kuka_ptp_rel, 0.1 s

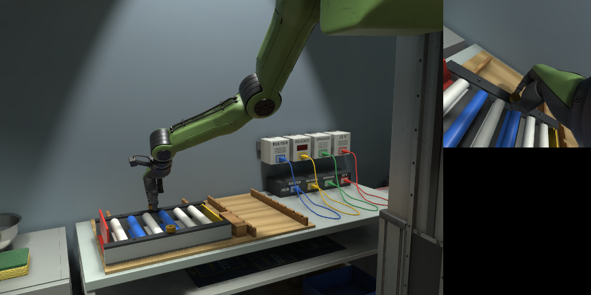R joints 3 37 59 -57 82, 379 -575 78, 0 0 -100, 14 -99 0, 9, tips 14 30 125, 16 65 125, 7 45 70, -10 41 62. Torso joints 925. Base. Camera 438 504 437, -24 -95 -18, -97 25 -3

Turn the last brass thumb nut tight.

PTP_REL {A1 0.07, A2 -0.03, A3 -0.08, A4 0.02, A5 -0.05}
GRIP(0.0)
SET_thumb({thumb_x -2.4, thumb_y -12.4, thumb_z 2.0})
SET_index({index_x -3.4, index_y 11.6, index_z 2.8})
